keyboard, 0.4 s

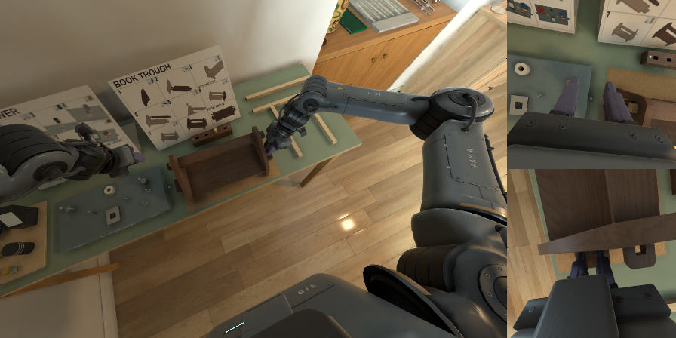R 55 620 318, -39 91 -16, -37 0 93, 17. L -396 508 224, -16 91 39, 93 0 37, 40. Base. Camera 703, 0 93 36, 100 0 0

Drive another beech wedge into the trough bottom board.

R> f8 x17
